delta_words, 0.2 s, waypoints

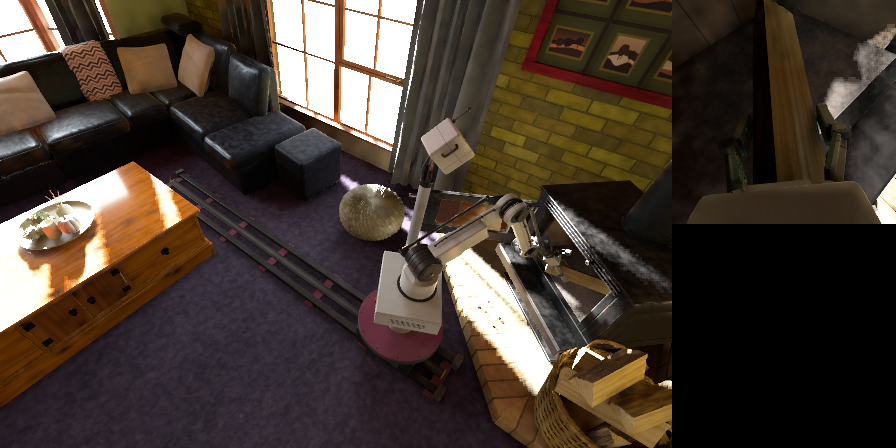R 1270 1548 1154, 68 61 -41, -51 0 -86, 83. Base. Camera 1602, 1 71 70, 100 -1 0

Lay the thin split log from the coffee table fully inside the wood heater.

R right 55 down 12 near 4 cw 1 tipright 1 close 10 B500500500
